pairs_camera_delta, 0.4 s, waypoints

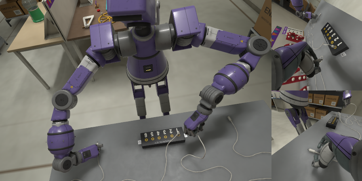R -236 332 967, 1 22 97, 95 -30 6, 16, tips 17 25 107, 17 69 108, 6 44 74, -10 40 66. L 288 214 817, 32 82 46, 92 -38 3, 1, tips 18 -34 106, 19 -56 108, 6 -45 63, -10 -43 56. Base. Camera 941, -15 -62 -77

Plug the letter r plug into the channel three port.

R: position x=+0 y=+0 z=+0 rotation rx=+0.0 ry=+0.0 rz=+0.0 grip=-1 thumb thumb_x=+0 thumb_y=+0 thumb_z=+0 index index_x=+0 index_y=-1 index_z=+0 middle middle_x=+0 middle_y=+0 middle_z=+0 ring ring_x=+0 ring_y=+0 ring_z=-1 | L: position x=-54 y=+11 z=+11 rotation rx=-17.8 ry=+2.3 rz=-4.0 grip=-1 thumb thumb_x=+1 thumb_y=-10 thumb_z=-4 index index_x=+2 index_y=+9 index_z=-5 middle middle_x=+0 middle_y=+0 middle_z=+0 ring ring_x=+0 ring_y=+0 ring_z=-1
